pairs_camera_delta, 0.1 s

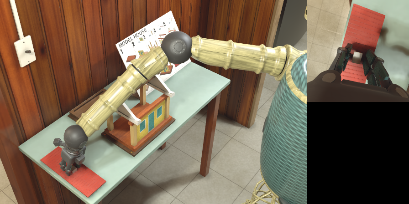R -332 257 1606, -24 57 78, 64 -51 57, 43. Camera 1302, 0 -75 -67

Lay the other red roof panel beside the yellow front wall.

position x=-1 y=+0 z=+1 rotation rx=+0.0 ry=-0.3 rz=+0.3
